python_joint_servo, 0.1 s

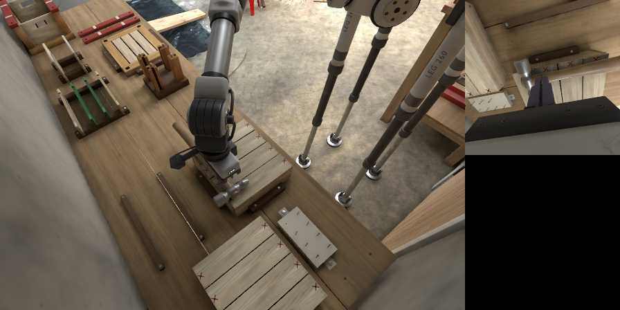R joints 37 107 -108 88 -71 73 44, 806 41 111, 0 0 -100, 1 -100 0, 2. Torso joints 651. Base. Camera 932 329 686, -27 -47 -84, -81 59 -7
arm.servo_j([0.652, 1.871, -1.889, 1.538, -1.246, 1.273, 0.777])
arm.gripper.move(0.002)
torso.move(0.651)
base.move(0.000, 0.000, 0.000)

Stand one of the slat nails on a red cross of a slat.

arm.servo_j([0.660, 1.860, -1.895, 1.527, -1.243, 1.279, 0.756])
arm.gripper.move(0.000)
